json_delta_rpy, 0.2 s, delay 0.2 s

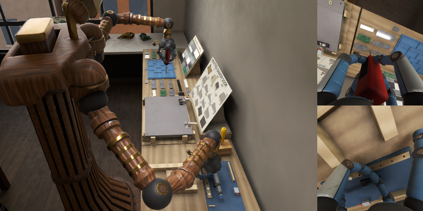R 606 -326 22, 0 0 -100, 99 14 0, 2, tips 0 -10 163, 142 0 161, 0 11 163, -142 0 161. L 618 643 281, -2 0 -100, -83 56 2, 35, tips 0 29 176, 27 -2 177, -1 -26 176, -27 0 176. Base. Camera 181 -1121 1097, 17 80 -57, 98 -21 -1

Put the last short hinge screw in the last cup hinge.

{"right": {"grip": 0.06, "thumb": {"thumb_x": 0.0, "thumb_y": -4.9, "thumb_z": 0.0}, "index": {"index_x": 3.2, "index_y": 0.0, "index_z": -2.6}, "middle": {"middle_x": 0.0, "middle_y": 4.0, "middle_z": -0.5}, "ring": {"ring_x": 2.6, "ring_y": 0.0, "ring_z": 2.1}}, "left": {"grip": 0.10}}
